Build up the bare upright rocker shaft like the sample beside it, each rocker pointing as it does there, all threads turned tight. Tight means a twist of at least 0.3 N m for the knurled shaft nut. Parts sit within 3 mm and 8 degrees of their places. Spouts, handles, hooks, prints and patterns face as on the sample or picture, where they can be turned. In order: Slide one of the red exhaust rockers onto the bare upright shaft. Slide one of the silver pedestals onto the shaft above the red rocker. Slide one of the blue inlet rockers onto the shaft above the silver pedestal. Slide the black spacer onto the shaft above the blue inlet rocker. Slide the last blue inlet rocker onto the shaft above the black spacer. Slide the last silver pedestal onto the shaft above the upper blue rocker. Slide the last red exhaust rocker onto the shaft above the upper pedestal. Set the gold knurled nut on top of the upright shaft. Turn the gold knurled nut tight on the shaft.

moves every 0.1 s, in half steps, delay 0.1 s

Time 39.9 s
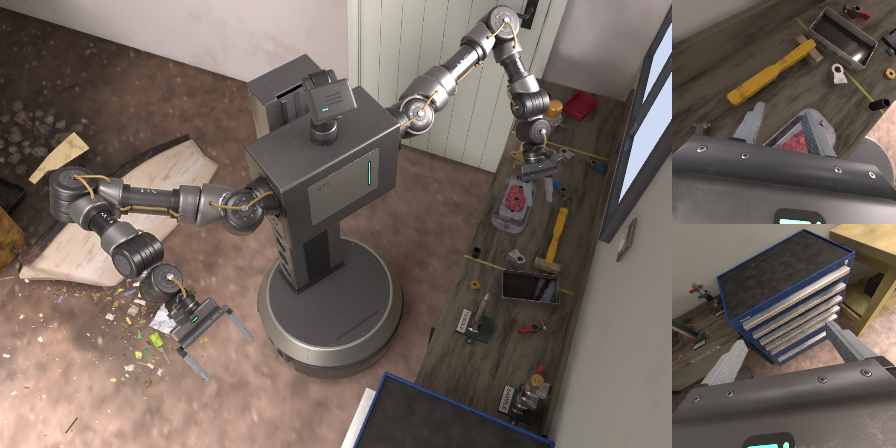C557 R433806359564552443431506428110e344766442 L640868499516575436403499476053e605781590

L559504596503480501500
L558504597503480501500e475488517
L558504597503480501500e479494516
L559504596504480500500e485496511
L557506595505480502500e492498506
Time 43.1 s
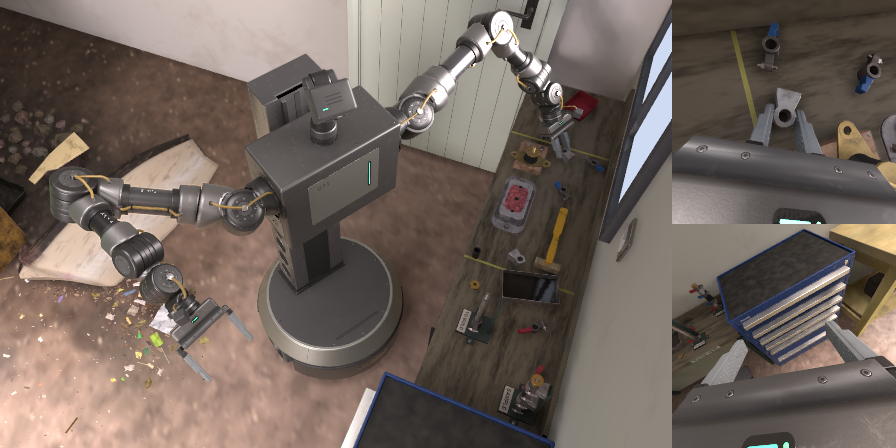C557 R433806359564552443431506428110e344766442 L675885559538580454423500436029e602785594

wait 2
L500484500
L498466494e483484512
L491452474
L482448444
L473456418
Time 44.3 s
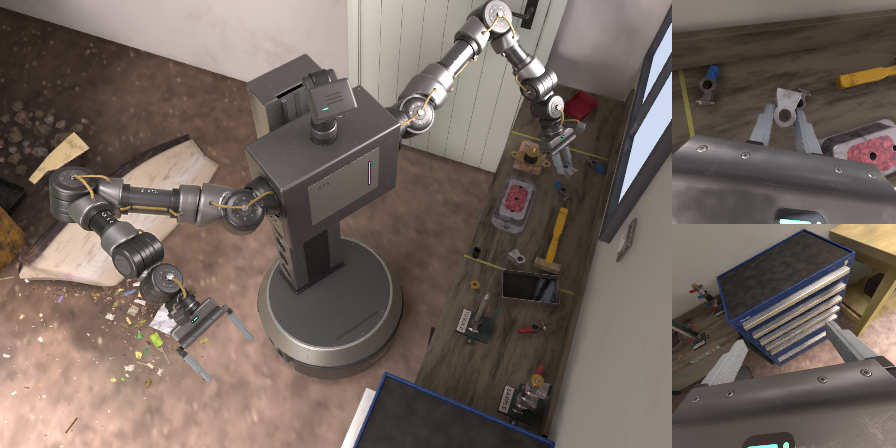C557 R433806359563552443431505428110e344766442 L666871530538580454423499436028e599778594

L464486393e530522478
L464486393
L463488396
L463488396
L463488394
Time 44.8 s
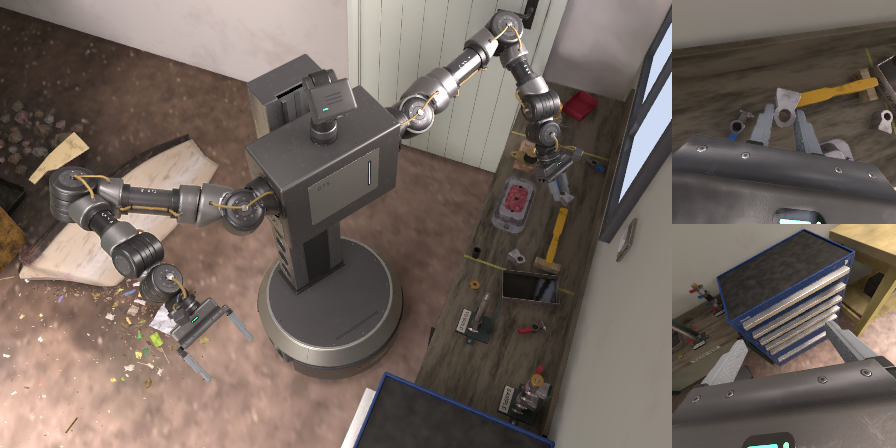C557 R433806359563553443431505428110e344766442 L658868505538580453423499436028e608784588

L462486392
L461486395
L459484396
L457484397
L455482397e552552384
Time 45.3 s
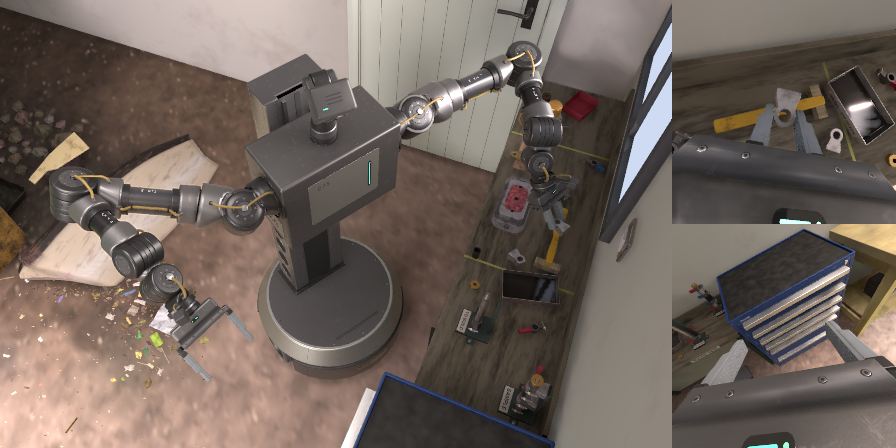C557 R433806359563553443431505428110e344766442 L647865475538580453423499436028e622797571

L454480400500498500500e546540371
L452474401e540518362
L446474406502496499500e535492356
L444470407502496499500e524458350
Re499498498 L443466414500494500500e511420355
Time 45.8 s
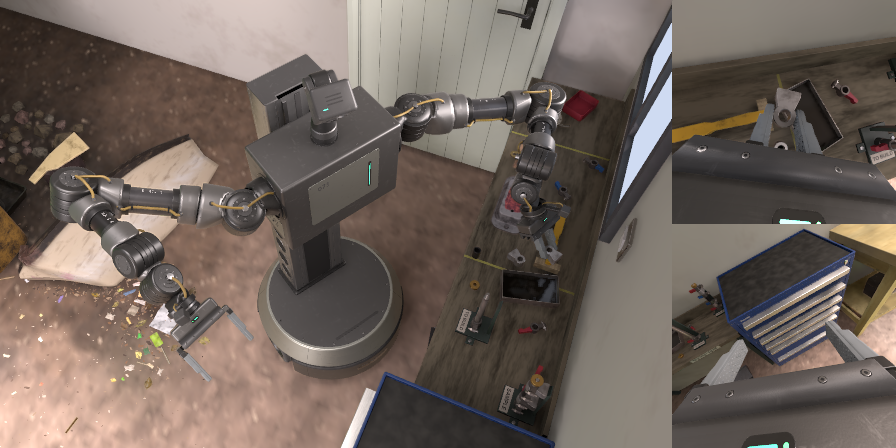C557 R433806359563553443431505428110e344766442 L634859449539580454424499435028e634805537

L440462422501490502500e497394362
L437456431501488502500e476378360
L434450435500484500500e455372356
L429444437500480500500e431366356
L426446441500476500500e409370365
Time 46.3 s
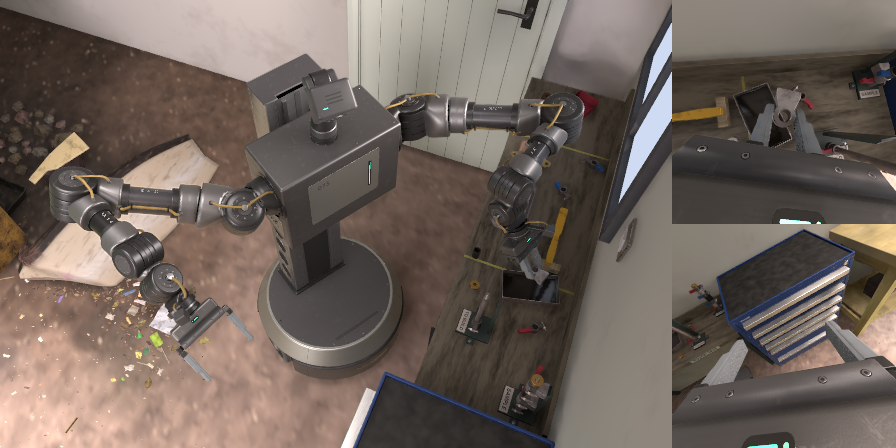C557 R433806359563553443431505428110e344766442 L618848429543580458431499427028e631778500

L423442444500474500500e388372379
L422442447500472500500e371378395
L426446449500472500500e362390414
L429450452500474500500e359406433
L445460463500480500500e385430456
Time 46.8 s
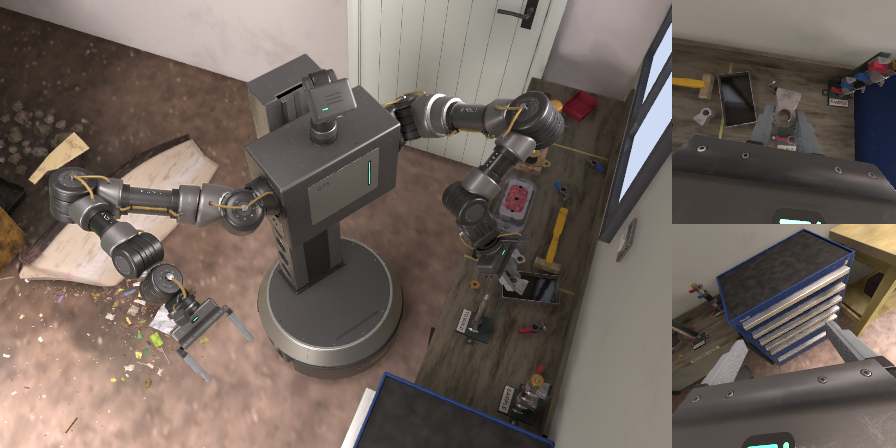C557 R433806359563553443431505428110e344766442 L600835416551580469449500414028e601746470

L464474477498486501500e420456476
L482488488498492501500e456478489
L493494494e481492495
Le495498498
hold
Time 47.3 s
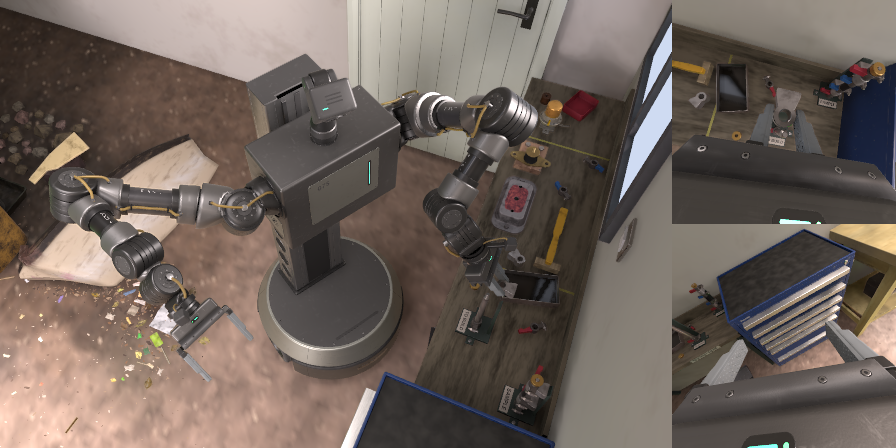C557 R433806359564552443431506428110e344766442 L591829410555580475460499409028e582735463

hold
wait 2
L485502500
L470508500
L465518500502502499500
L470524500
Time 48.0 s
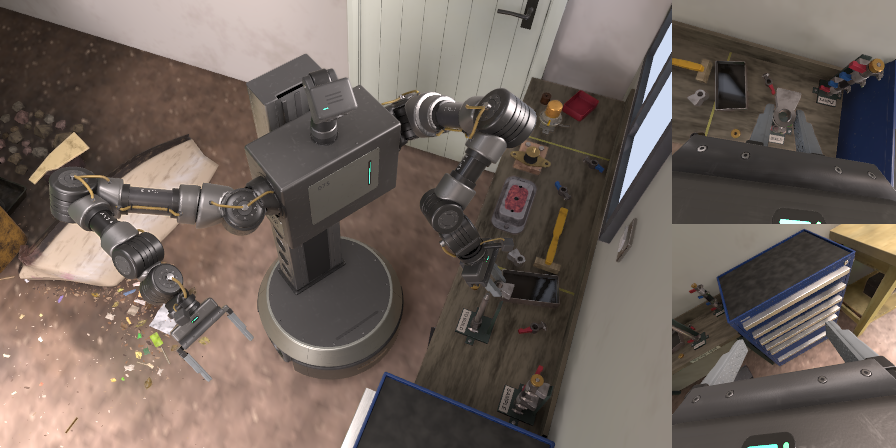C557 R433806359563553443431505428110e344766442 L589830410555580475459499409028e581735462

L483528501
L494530501
L500528500
L500528500
L500532500
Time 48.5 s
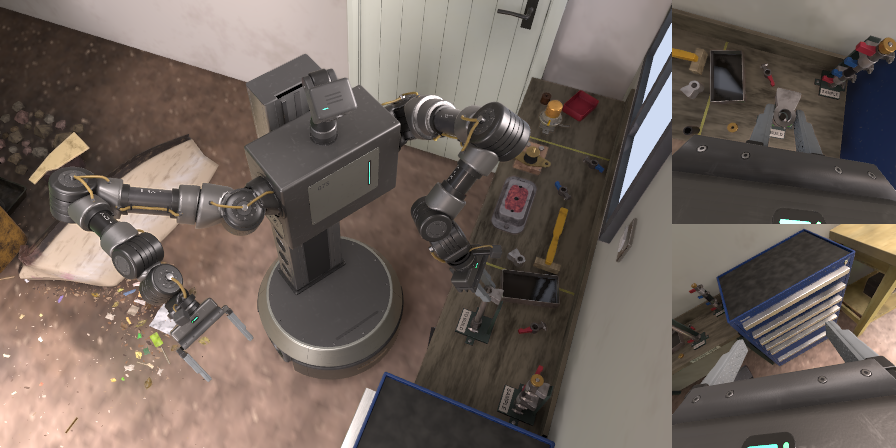C557 R433806359564553443431506428110e344766442 L584837410555580475459500409028e578740456

L500540500
L500556500e500536474
L500566500e497546469
L500572500e498552466
L501574502e500556465
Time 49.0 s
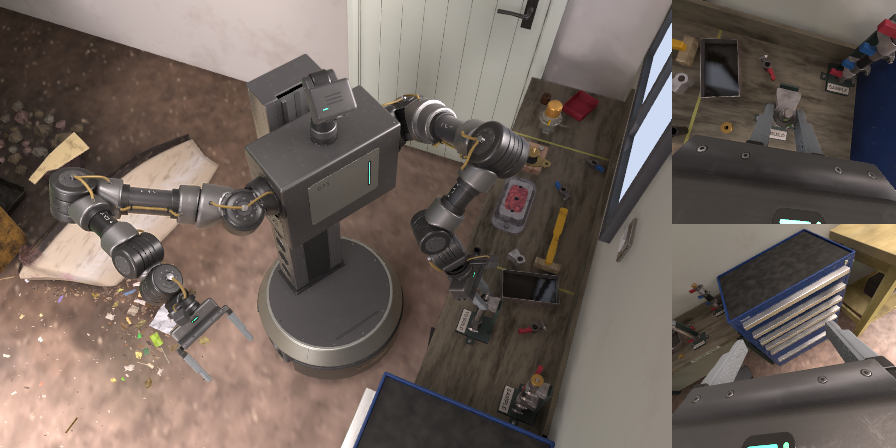C557 R433806359564552443431505428110e344766442 L585850410555580475459500409028e578748450

L501572502
L498570501
L500566500
L500556500
L500538500
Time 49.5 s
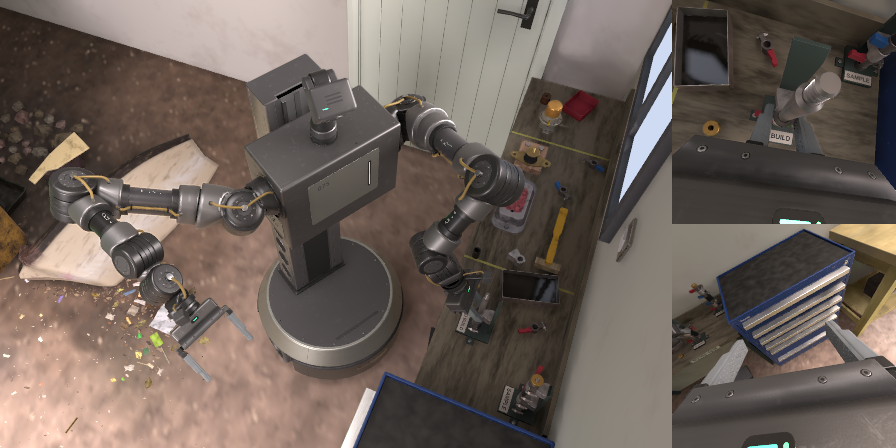C557 R433806359564553443431506428110e344766442 L585867410555580475459500409028e578764442

L498524501500500500512
hold
hold
hold
L501500502
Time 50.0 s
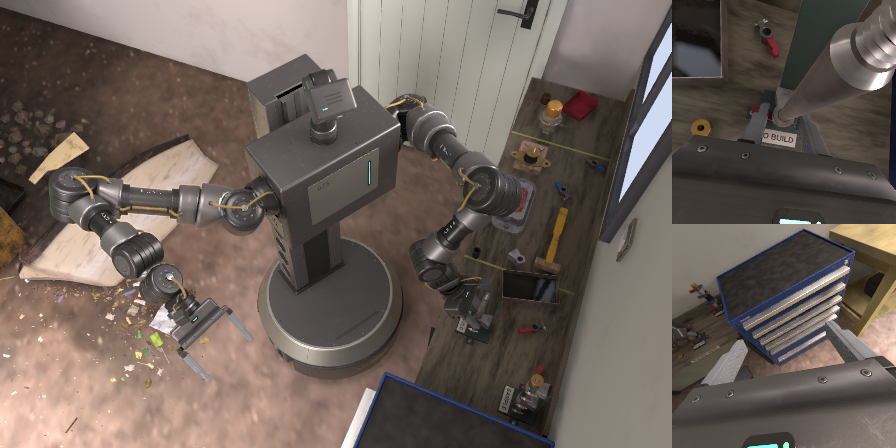C557 R433806359564552443431506428110e344766442 L584874410555580475459500409040e578769440

hold
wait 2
L491486504
L480470509
L469452518502508504500e489450514
L466444528504514509509e504436529
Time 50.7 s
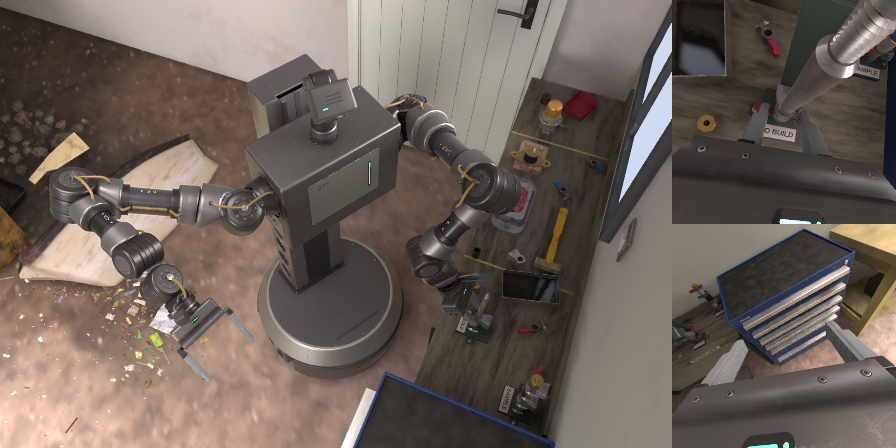C557 R433806359564553443431506428110e344766442 L583872411555580475459500409040e577767440

L488452547508520514500
L515470563509524516500
L546492576508522514500
L567510580507516510500e631520589
L579520581505512507500e632540597
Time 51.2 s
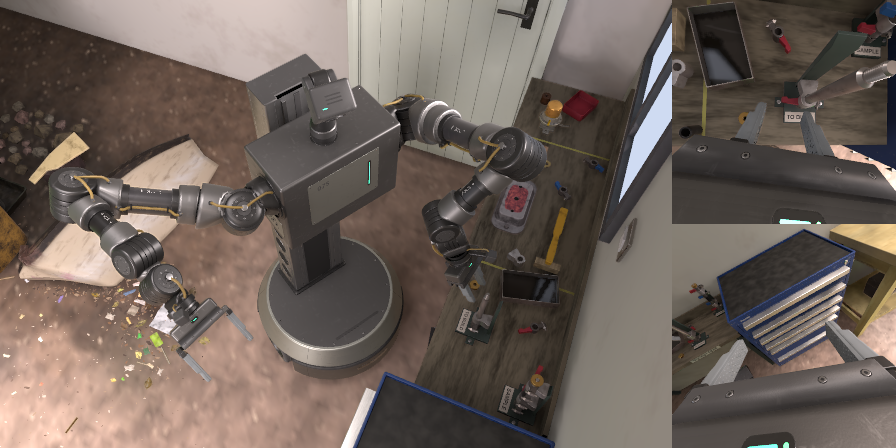C557 R433806359564552443431506428110e344766442 L583862424541587472444500417049e591755454

L583522580504508505500
L581522580502506504500e608550619
L580522579501504502500e605560635
L581520580500504500500
L580518579500504500500e571558663
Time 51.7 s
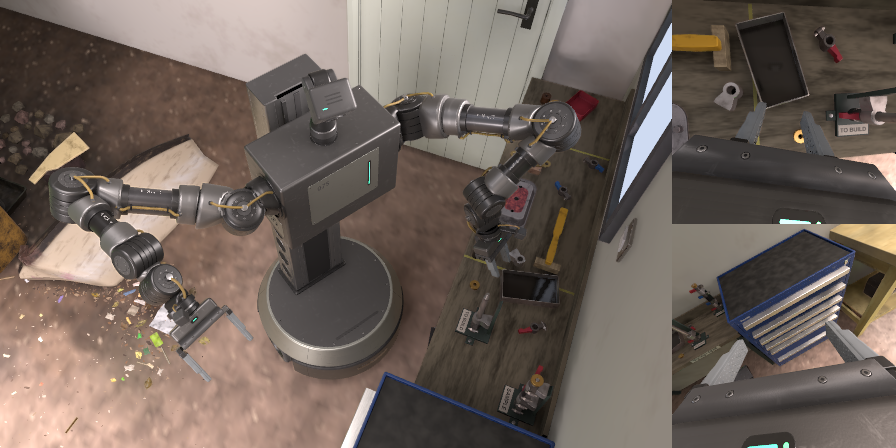C557 R433806359564552443431506428110e344766442 L603867445535589471437499422049e622767484

L580516583500504500500e557570680
L580514583500504500500e535566690
L580512583e511568691
L579510586499502498500e490570683
L578508588499504498500e472562676
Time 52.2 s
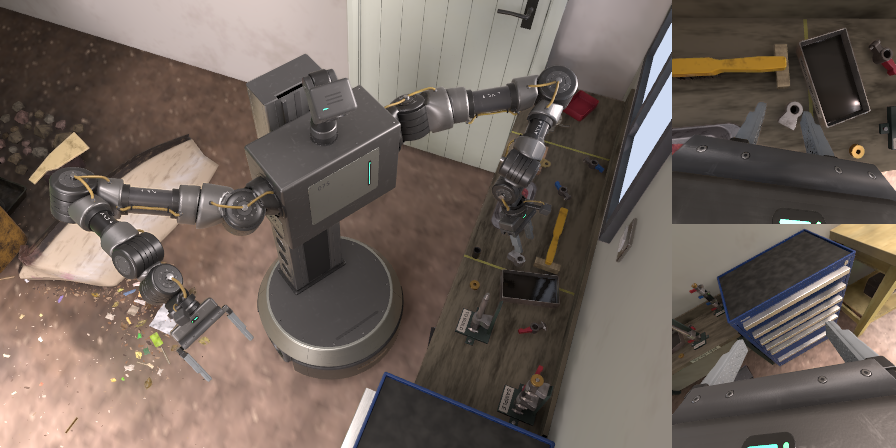C557 R433806359564552443431506428110e344767442 L626872468534589470435499424049e634783530

L575506587499504498500
L574504590498504496500
L571502589
L570498590498502496500
L570498590497502497500
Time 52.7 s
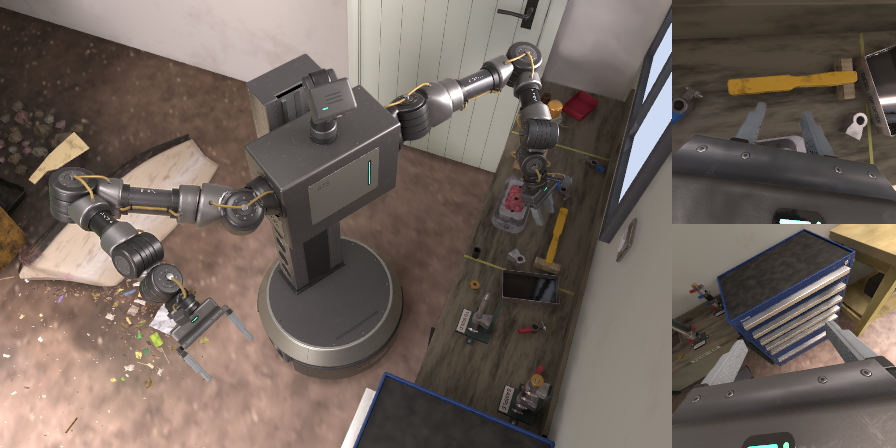C557 R433806359564552443431506428110e344766442 L645873491535588468433500426049e622798571

L567498593497504497500e432548580
L565496594498504496500e438546564
L561498591498504496500
L553502582
L540508561499502498500
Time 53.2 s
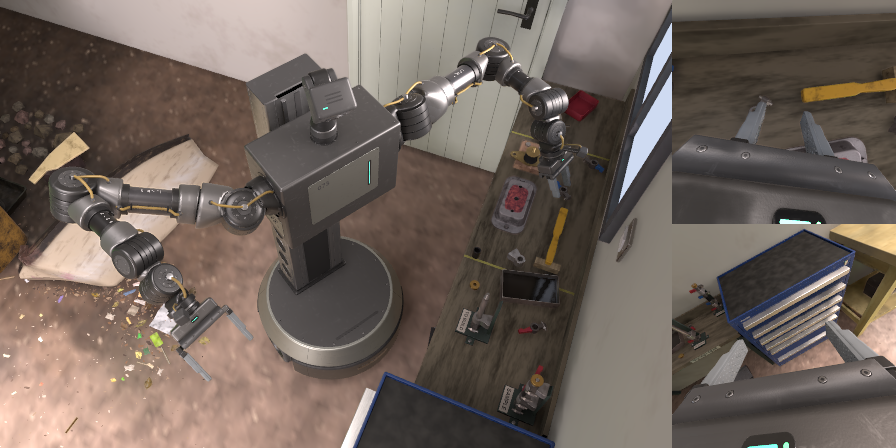C557 R433806359564552443431506428110e344766442 L662872515536586465430499428049e606809590

L522512536
L511510515
L505506507
L501502502499500498500
hold
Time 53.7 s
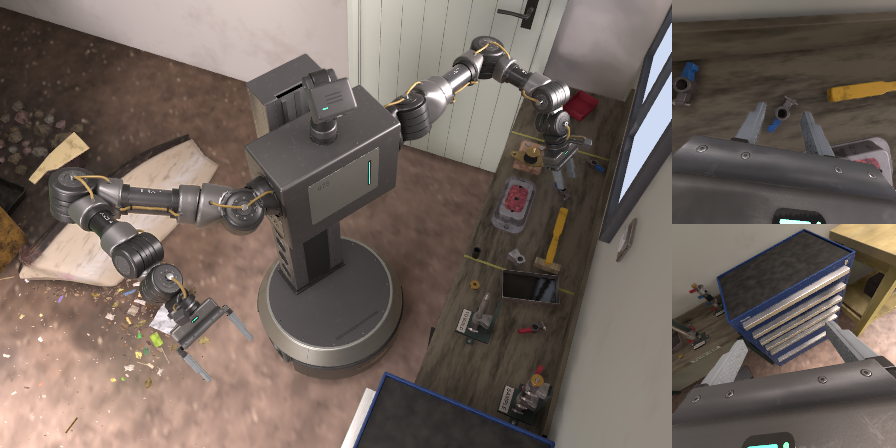C557 R433806359564552443431506428110e344766442 L667874522536586464430500429049e602810593

L500500500
hold
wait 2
L501512497e503506497
L500526496500502500500e503506497
L502540495e506508493
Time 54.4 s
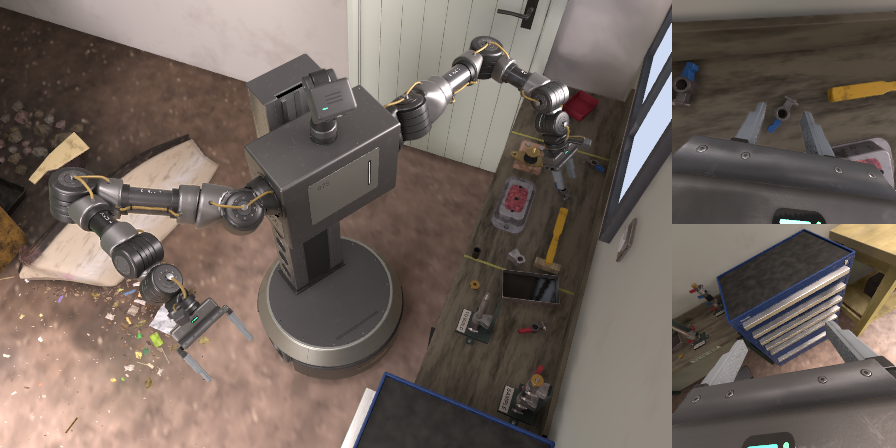C557 R433806359564552443431506428110e344766442 L667875522536586464430500429049e601811593

L503544497e506506493
L502538499e503504497
L500526500e503502497
L500514500e503502497
hold
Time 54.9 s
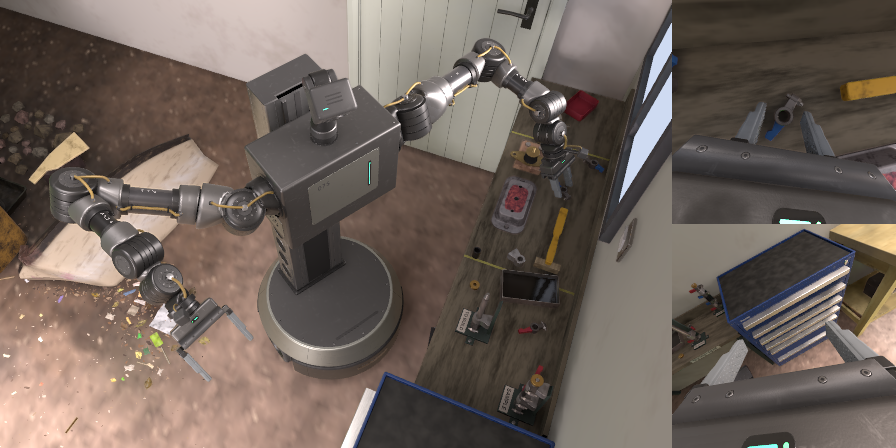C557 R433806359564553443431505428110e344766442 L667885521536586463429500430049e603812592

hold
L500500500500500500470
hold
hold
hold
hold
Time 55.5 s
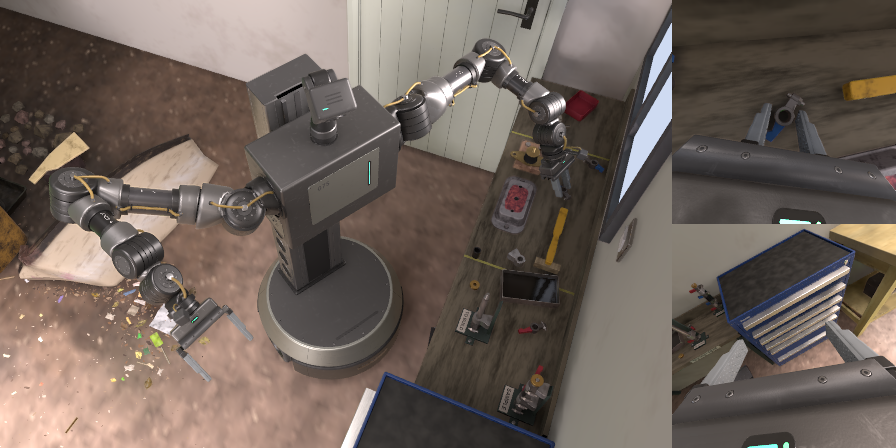C557 R433806359564552443431506428110e344767442 L667886521536586463429500430028e603812592

hold
hold
L500500500500500500494
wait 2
L500482500
L498462496500502500500
L490438482500508500500
L477424467500516500500e508490494
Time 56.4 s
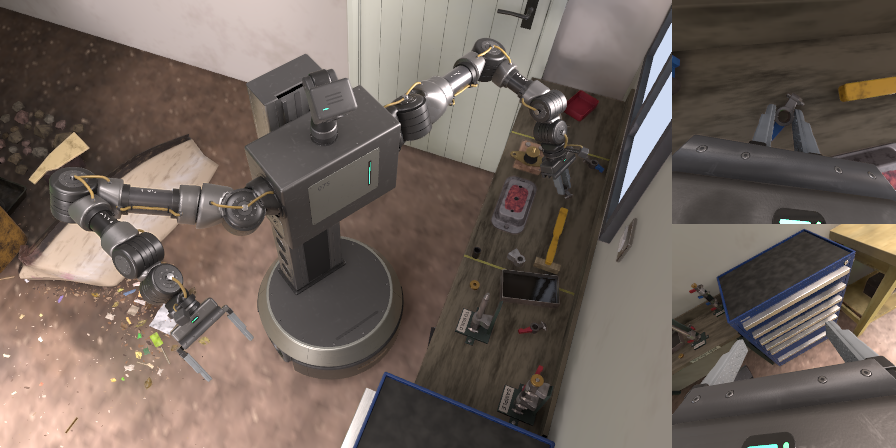C557 R434806359563553443431505428110e344767442 L667882521536586463429500430024e602812592

L461422445500520500500e516490487
L447432429500522500500e522486481
L440444417500524500500e532476473
L436452412500522500500e539476464
L433456411500522500500
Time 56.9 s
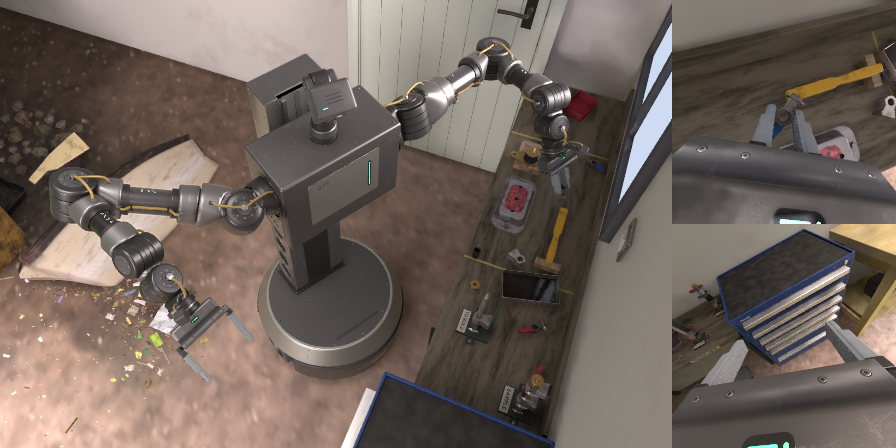C557 R433806359564552443431505428110e344766442 L657865507529586458418500443024e607808589

L430460410500522500500
L431464412501522502500
L430464410498522501500
L429466413498522501500
L427466412498522501500
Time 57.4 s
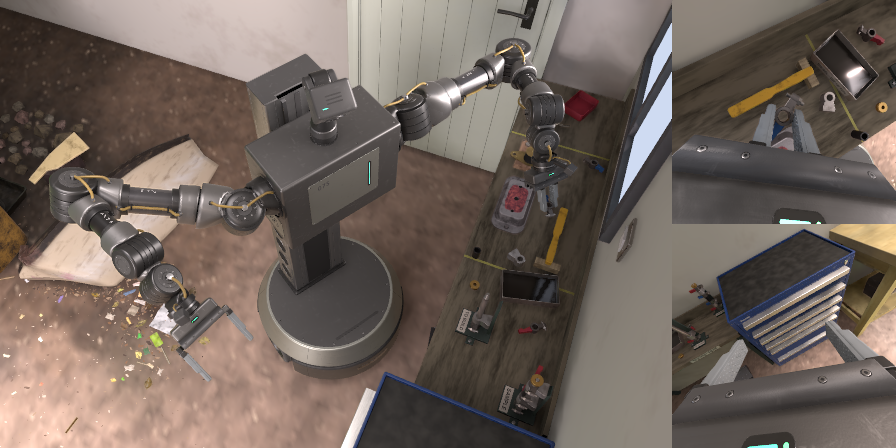C557 R433806359563552443431505428110e344766442 L641856486522586454409500458024e619799576

L428466414500520500500
L427466412500520500500e540446406
L426466415500520500500e533442401
L426466416500520500500e527442401
L425466417498520501500e517442399
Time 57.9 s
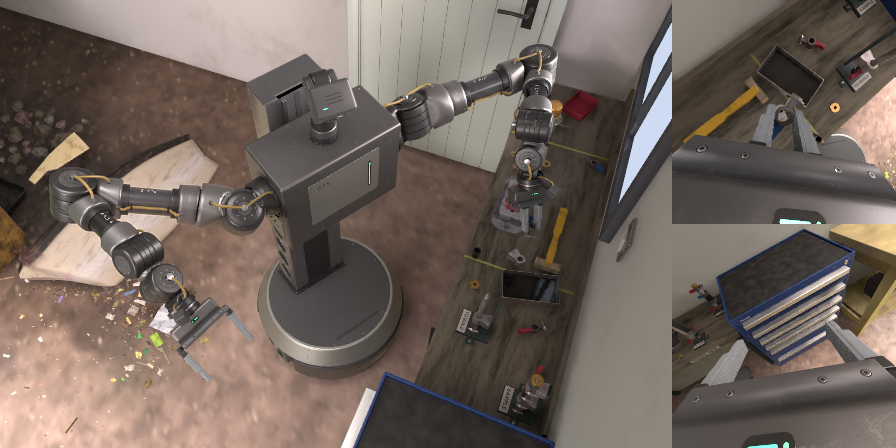C557 R433806359563553443431505428110e344766442 L622847463513586451403500475024e629786553

L425466417498520501500
L424466420500518500500
L422466421501518502500
L422466421500518500500
L423466422498516501500e478452394
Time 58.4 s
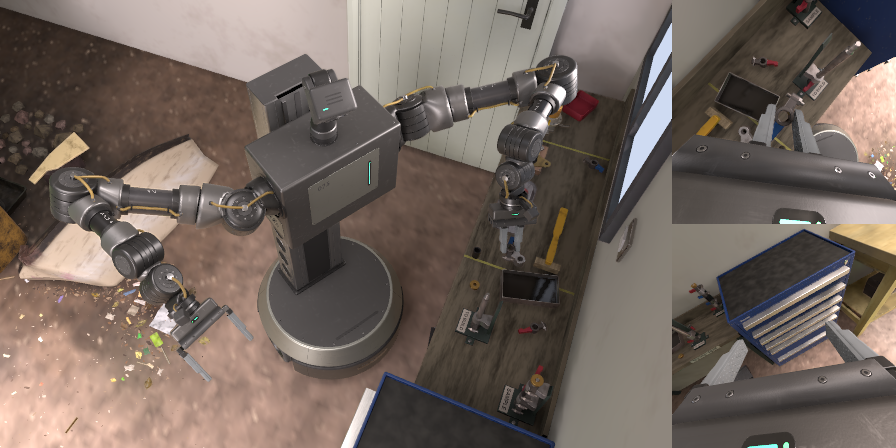C557 R433806359563553443431505428110e344767442 L603839442504586449400500492024e632771525

L426466425498514501500e473452403
L431468432498512501500
L448476451500510500500
L467486469500506500500
L485492485
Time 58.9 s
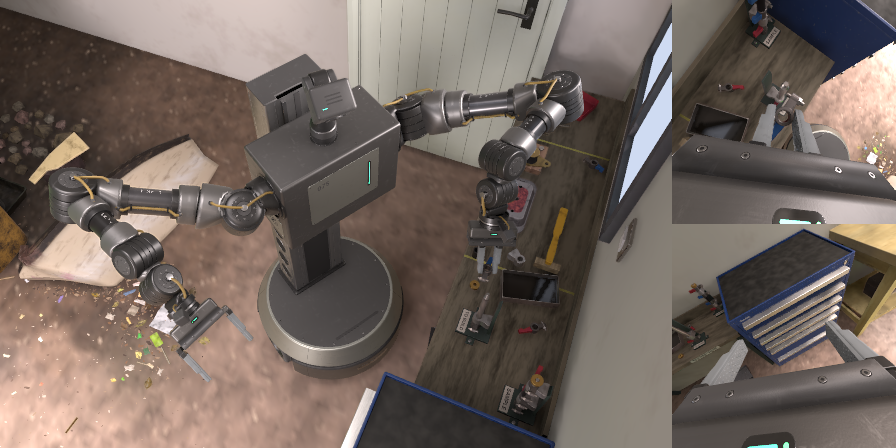C557 R433806359563553443431506428110e344766442 L583831422497586449400500505024e626761501

L493496494498502501500
hold
L500498500
hold
hold
hold
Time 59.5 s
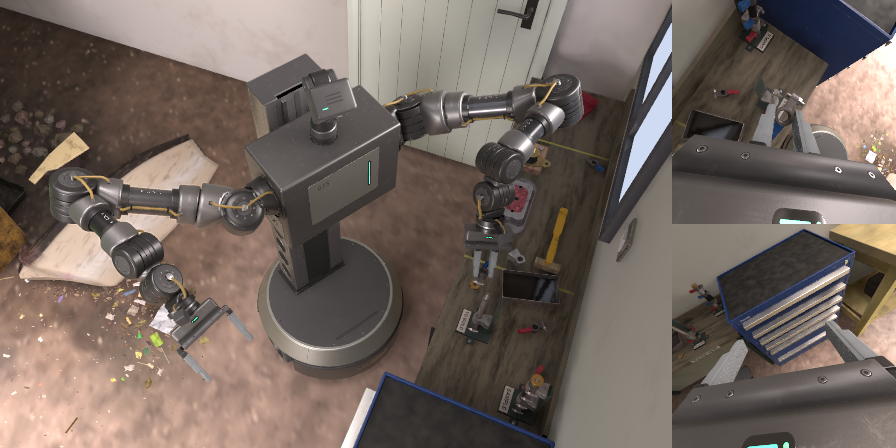C557 R433806359564553443431506428110e344766442 L580829419496586449400500508024e625760498

L505502487
L510504472
L512508458500502500500
L513510455500504500500
L512520467
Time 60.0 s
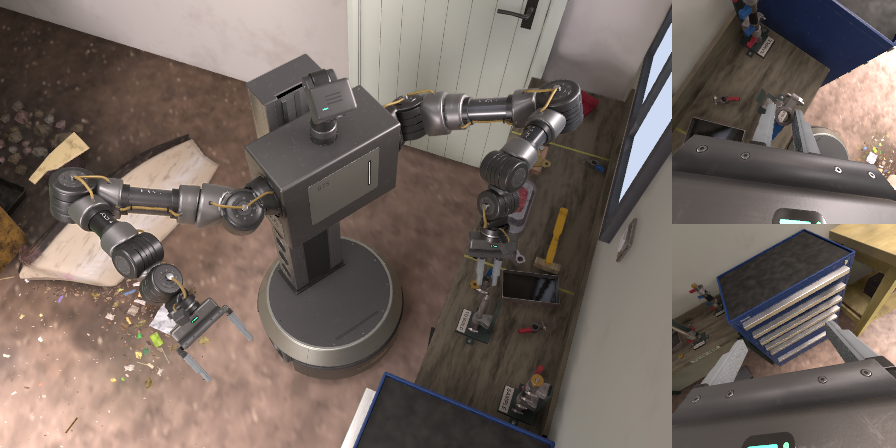C557 R433806359564552443431506428110e344766442 L582831413495586449400500509024e624762495

L507526482
L502528495
L500526500e502512495
L499526503e503512497
L500528500e502514495
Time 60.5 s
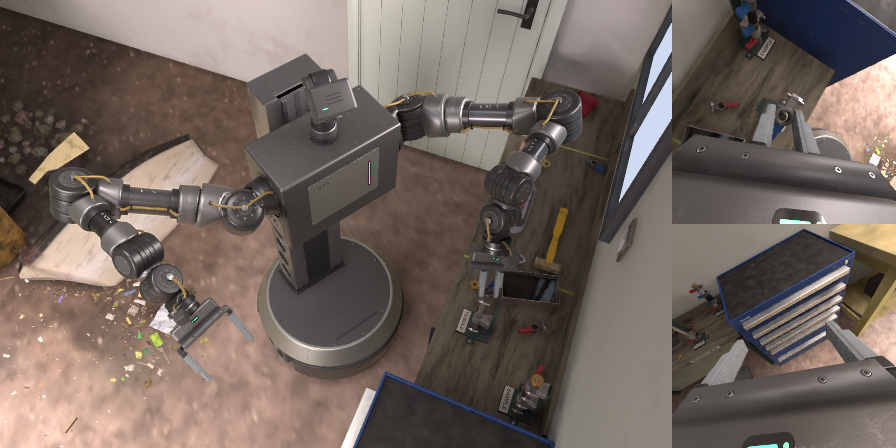C557 R433806359564553443431506428110e344766442 L583837409495586449400500510024e625766491

L500538500
L500550500
L500562500
L500566500
L500570500
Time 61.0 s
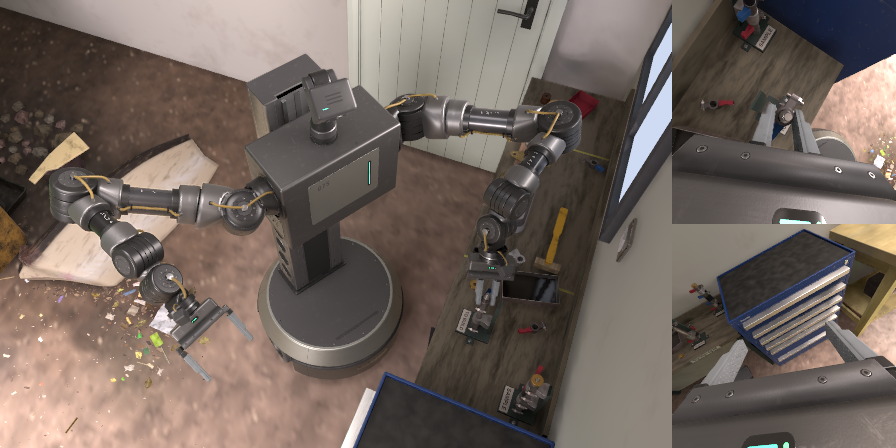C557 R433806359564552443431506428110e344767442 L583848409495586449400500510024e626774489

L500570500
L500566500
L500556500e500536491
L500538500
L500524500500500500512
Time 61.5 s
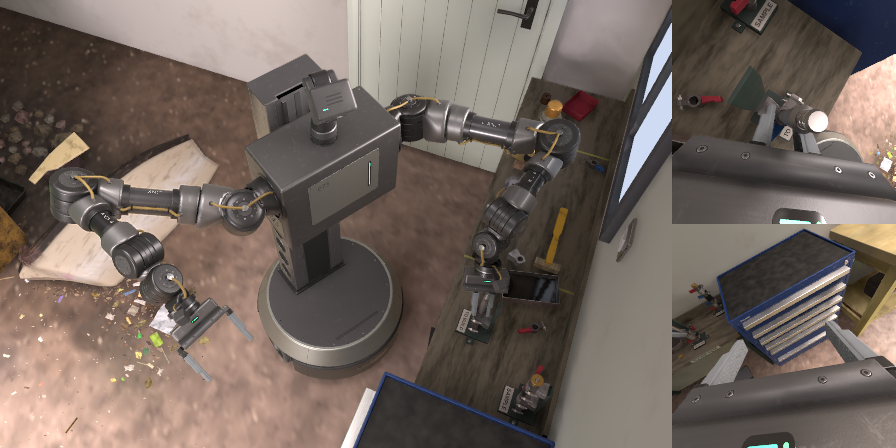C557 R433806359564553443431506428110e344767442 L583867409495586449400500510024e628786487

hold
L500502500
hold
hold
hold
L500484511
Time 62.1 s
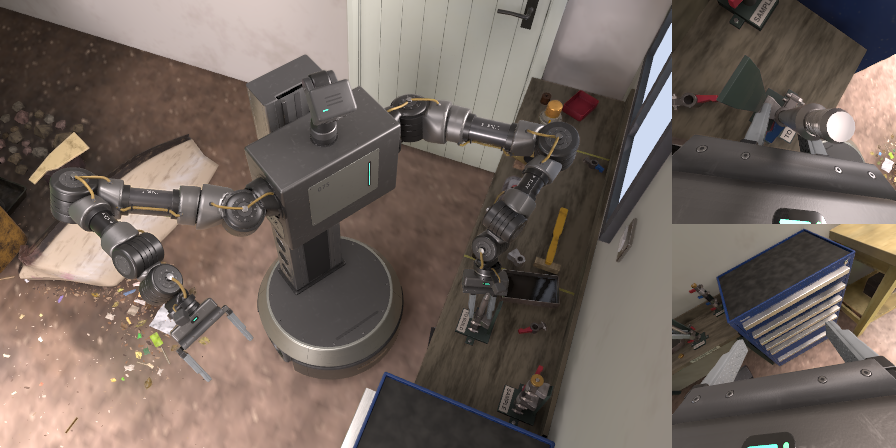C557 R433806359564553443431506428110e344767442 L583869409495586449400500510036e628788486

L502470521500502500500
L504458535500510500500
L505460550500518500510
L508478568500528500500
L511500580500536500500
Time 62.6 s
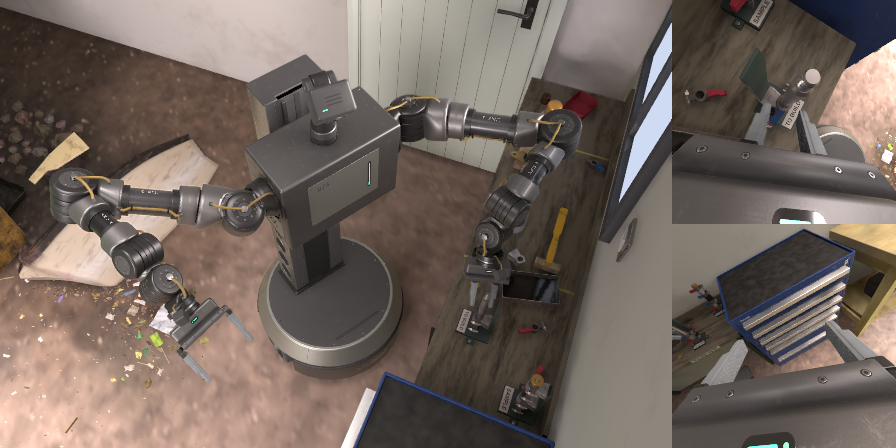C557 R433806359564552443431506428110e344767442 L584861416492586450401500516036e630784495

L514516588500540500500e521518604
L515520589500538500500
L514522592501540502500
L513522590501540502500
L515522589500540500500
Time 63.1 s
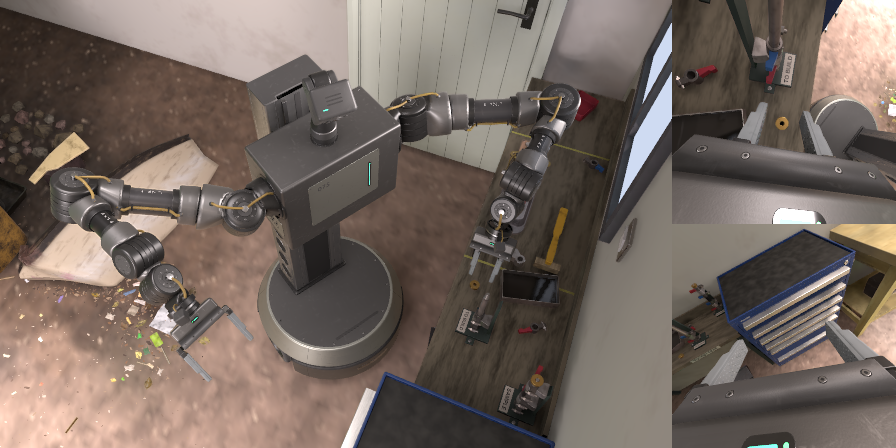C557 R433806359564552443431506428110e344767442 L587864438476586455412500548046e635788521

L515520589500540500500
L512520588500540500500
L511520580502538499500
L508522560502528499500
L505520537502518499500
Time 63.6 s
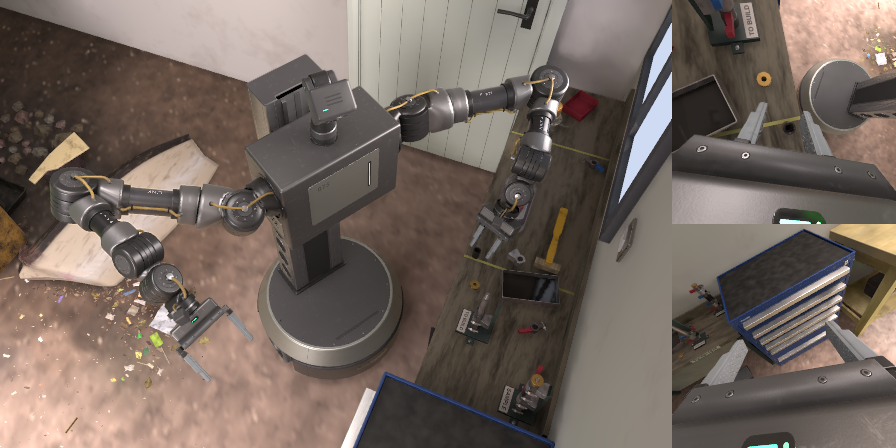C557 R433806359564552443431506428110e344767442 L591869461461586466435500576046e633794543

L502516519e498498505
L501508508500504500500
hold
hold
hold
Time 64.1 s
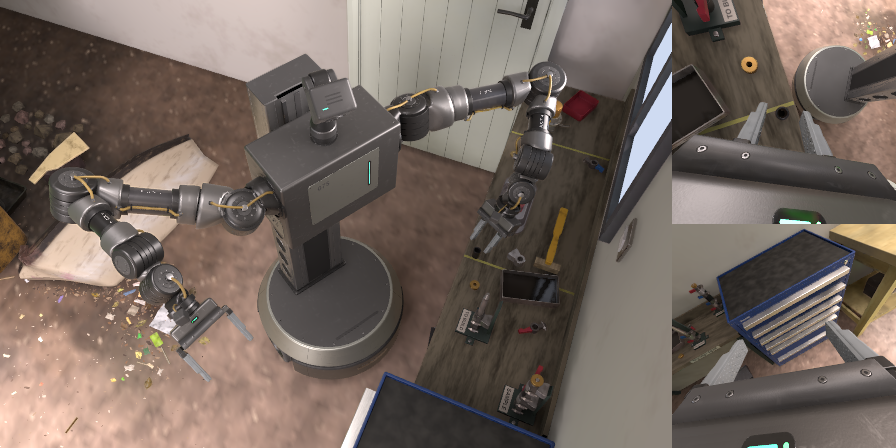C557 R433806359564552443431506428110e344767442 L591873467459586470441500581046e632794546

L498514501
L498528501
L498542501
L497546499501500502500
L496540500
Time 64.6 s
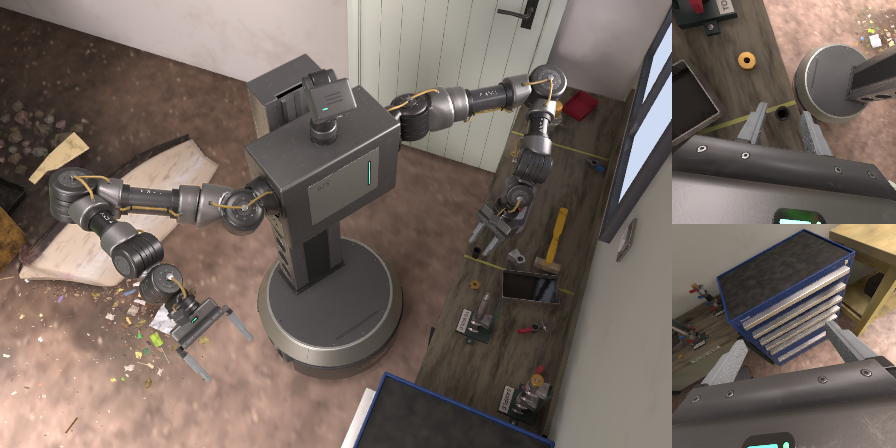C557 R433806359564552443431506428110e344767442 L591878467459586470441500581046e633796544

L497530499500500500500
hold
L500504500
hold
L500500500500500500470
hold
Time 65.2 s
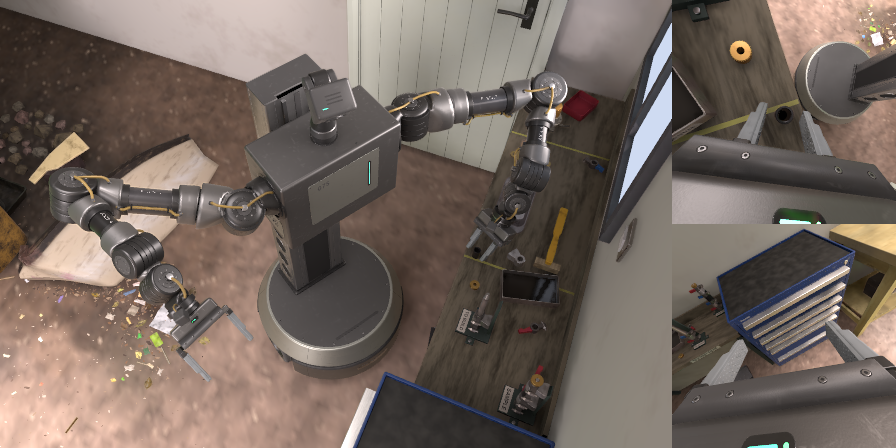C557 R433806359564552443431506428110e344767442 L591884466458586470442500581046e633799542

hold
hold
hold
hold
hold
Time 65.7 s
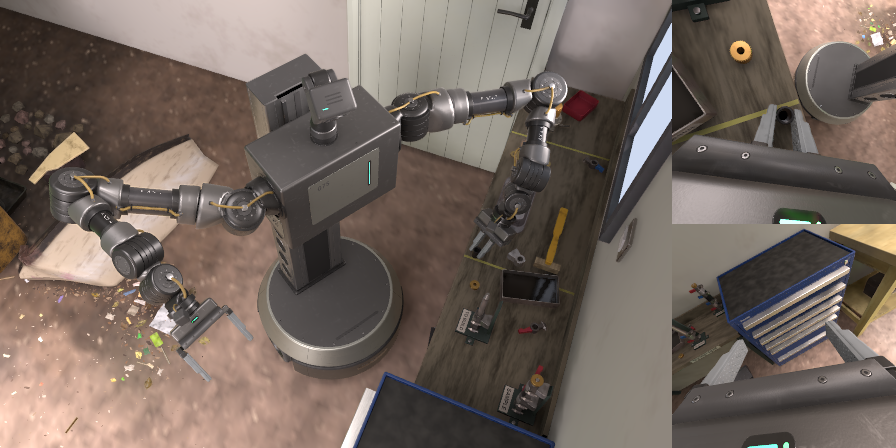C557 R433806359564552443431506428110e344767442 L591884466458586470442500581022e633799542

hold
L500484500
L501464497500498500500
L504446489500486500500
L507436477500472500500
L511434460500464500500
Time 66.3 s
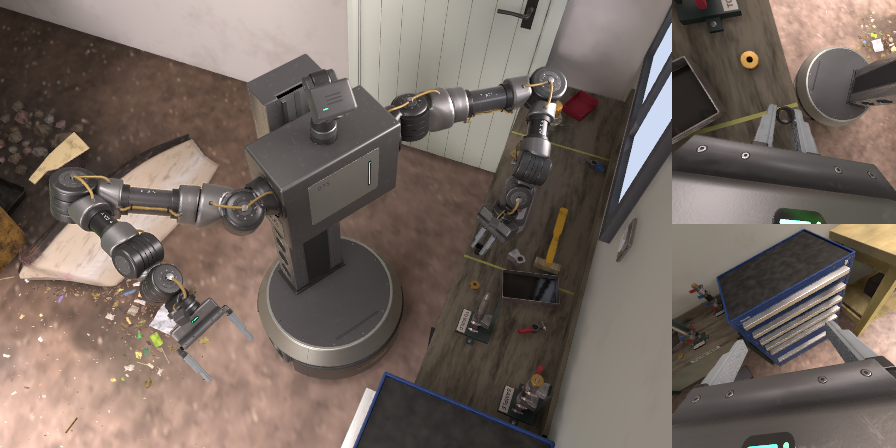C557 R433806359564552443431506428110e344767442 L591876465460586467436500577022e633796544

L515432443500462500500e505466481
L515432430500460500500
L512434423500460500500
L507434421500460500500
L502432420500460500500
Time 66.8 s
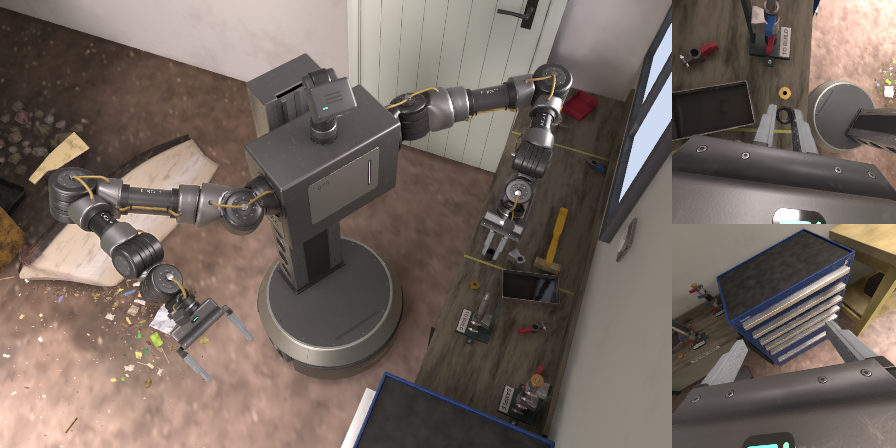C557 R433806359564552443431506428110e344766442 L595859449474586456414499550022e634789538

L495432424500460500500
L487430425500460500500
L479430431499460498500e484430413
L472430436499460498500e473422409
L468432442500460500500e465422410
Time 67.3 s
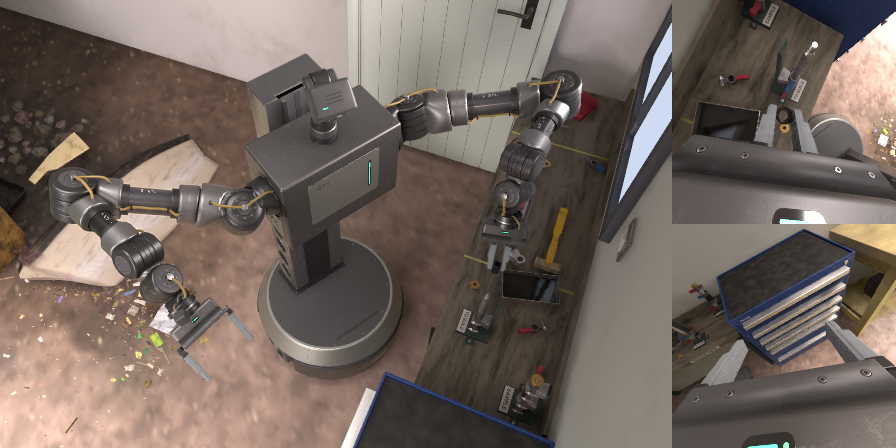C557 R433806359563553443431505428110e344766442 L592841429491586450401500517022e633775517

L468436446498462501500e459426415
L475450457498472501500e460440432
L485468470500482500500
L494484485500490500500
L498492494
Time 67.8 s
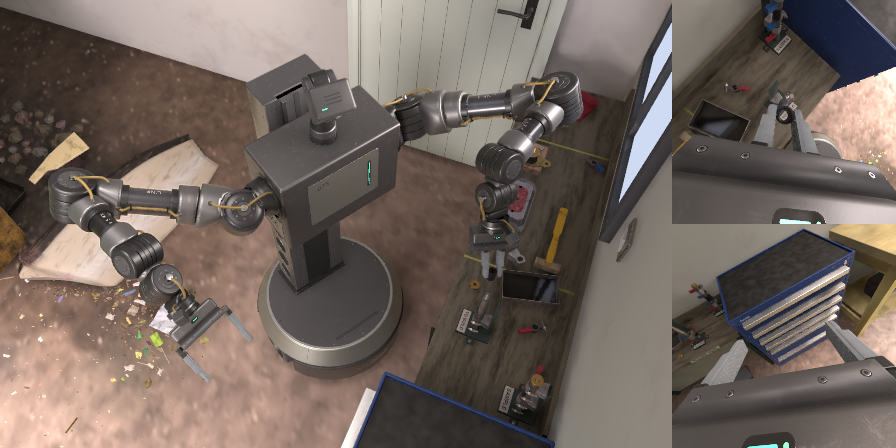C557 R433806359564552443431506428110e344766442 L585828418504586449400500491022e624758498

hold
hold
L500500500500498500500
hold
hold
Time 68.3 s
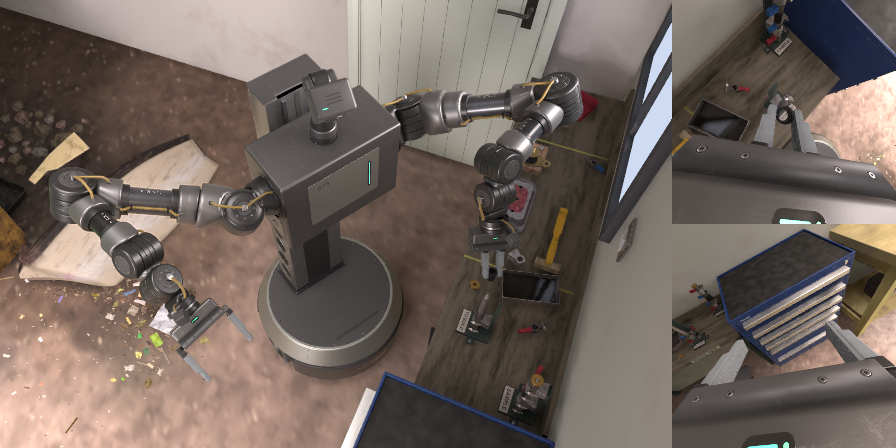C557 R433806359564552443431506428110e344766442 L585828418505586449401500490022e623757497

hold
L498502486
L494506472
L491512460
L491518460
L493524475
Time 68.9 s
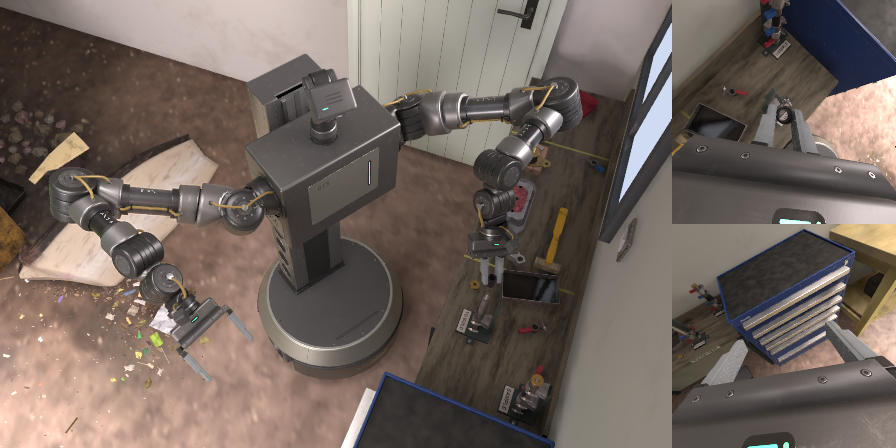C557 R433806359564552443431506428110e344766442 L584829413505586449401500490022e621758492

L497528493
L500528500
L501528502
L500528500
L500532500
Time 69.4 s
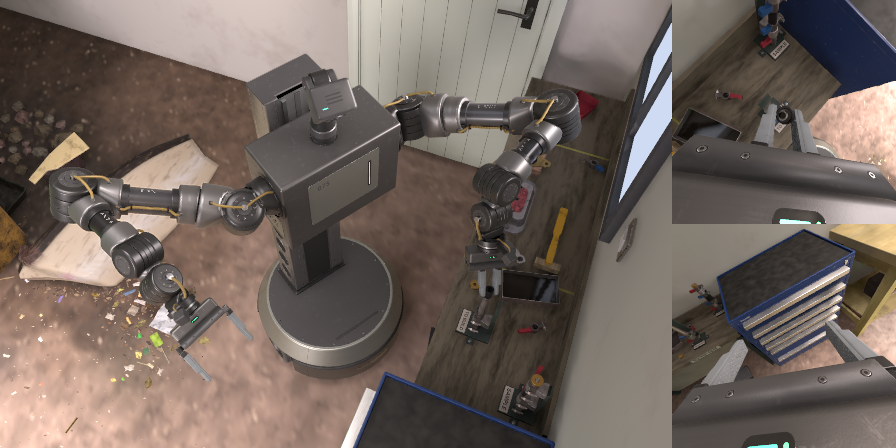C557 R433806359564552443431505428110e344766442 L584835410505586449401500490022e622762487

L500544500
L501558502
L500568500e510544487
L500570500e508544488
L500564500e509544492
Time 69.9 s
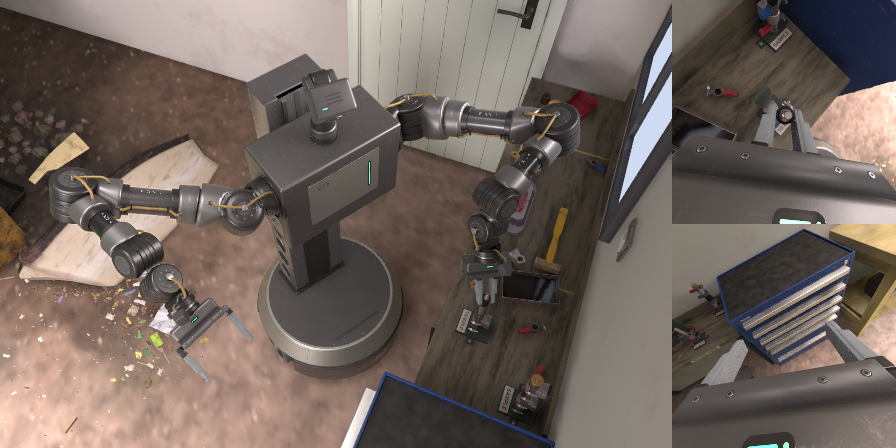C557 R433806359564553443431506428110e344766442 L584849410505586449401500490022e623771484

L500556500e508542492
L500538500e505528496
L500524500500500500512
hold
L500502500
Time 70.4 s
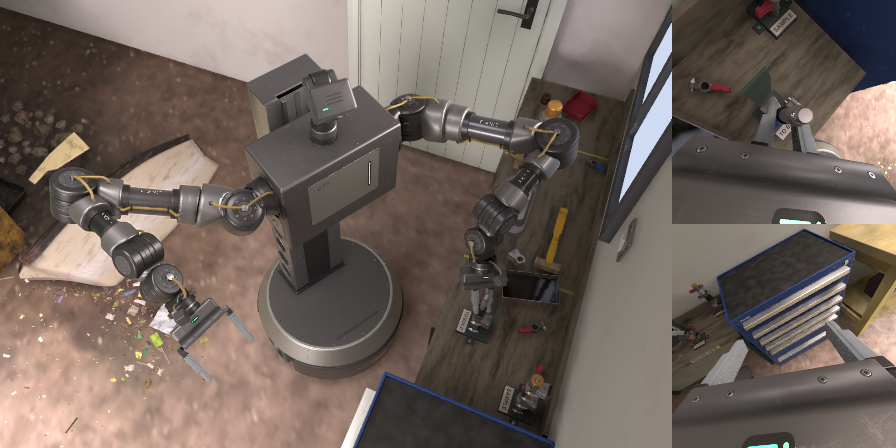C557 R433806359564552443431506428110e344767442 L584861410505586449401500490022e625780482

hold
hold
L501500502
hold
hold
